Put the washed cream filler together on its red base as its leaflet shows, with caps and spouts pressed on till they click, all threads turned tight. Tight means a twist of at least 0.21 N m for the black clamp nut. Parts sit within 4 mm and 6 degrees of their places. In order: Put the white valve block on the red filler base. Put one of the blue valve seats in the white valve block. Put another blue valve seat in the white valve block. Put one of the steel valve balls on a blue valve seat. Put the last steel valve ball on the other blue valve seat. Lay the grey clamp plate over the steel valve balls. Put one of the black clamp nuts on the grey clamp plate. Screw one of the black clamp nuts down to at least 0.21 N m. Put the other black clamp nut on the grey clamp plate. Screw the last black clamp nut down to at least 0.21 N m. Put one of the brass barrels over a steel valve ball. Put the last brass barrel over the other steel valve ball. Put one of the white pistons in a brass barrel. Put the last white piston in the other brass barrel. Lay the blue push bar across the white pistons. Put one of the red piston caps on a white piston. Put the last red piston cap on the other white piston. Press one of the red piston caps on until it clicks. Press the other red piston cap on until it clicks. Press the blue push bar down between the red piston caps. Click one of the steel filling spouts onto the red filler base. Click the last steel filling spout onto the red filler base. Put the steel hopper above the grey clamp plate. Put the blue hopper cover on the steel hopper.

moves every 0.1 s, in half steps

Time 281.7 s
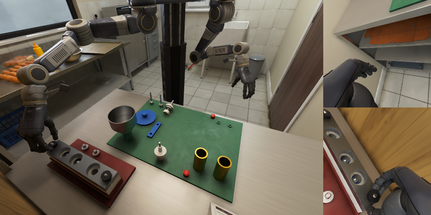C539 R397602333500600500507500400032t514524624i524572626m506570625r490540565l478539559e409533433 L610623432498600509475491596096t515512623i521394624m504394625r487393622l472396602e563596510

R503498504500440500500t501502500m501499500r500500501
R501498503500436500500t501505500m501501500
R501498503500434500500m501501500
R503498504499454502500t500504500
R504498505499484502500t500503500
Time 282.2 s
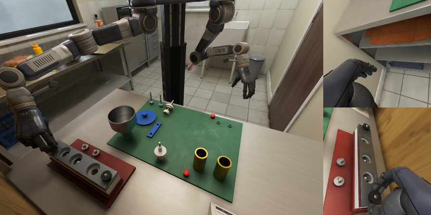C539 R397602332500600500553499415027t515529624i524571626m507571625r490540566l478539559e414541421 L610623432498600509475491596096t515512623i521394624m504394625r487393622l472396602e563596510

R500498504502520501500t500503500e489490524
R498496504502550501500i500497499m500499500
R500496504500562500500t501515495i499490498m499492498r500501498l500501499
R503496504497562501500t503527489i498484496m499486495r500500497l501500497e477466542
R501496503497558501500t504529487i497483495m499484494r500500497l501501497
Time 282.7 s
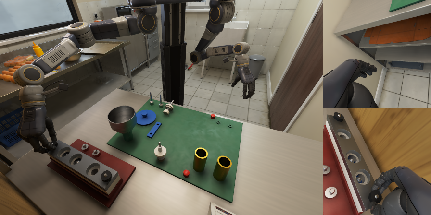C539 R398602333500600500510500401020t513534623i524567625m506571625r490540564l479539557e409536431 L610623432498600509475491596096t515512623i521394624m504394625r487393622l472396602e563596510

R496496503497556501500t506530486i497484495m499483493r500500497
R495496502499554502500r500500497l501501498
R492494502499552502500t511529486m499482493r500500497l500500498e510428478
R492494502500550500500r500500497l500500498
R490496501502550501500t515529486r500501497l500500498
